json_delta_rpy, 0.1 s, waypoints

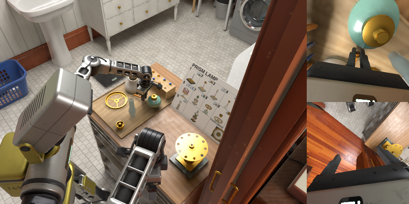R 389 -109 399, 0 0 -100, 0 100 0, 110. L 373 561 36, -8 6 -99, -54 -84 0, 13. Base. Camera 378 -453 1151, 3 66 -75, 100 -5 0

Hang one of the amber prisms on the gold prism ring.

{"right": {"position": {"x": -0.3, "y": -1.0, "z": 0.0}}, "left": {"position": {"x": 5.5, "y": -12.7, "z": 43.0}, "rotation": {"roll": -0.5, "pitch": -0.3, "yaw": 0.1}, "grip": 0.08}, "base": {"forward": -0.1, "left": 0.0, "turn_left": 0.0}}
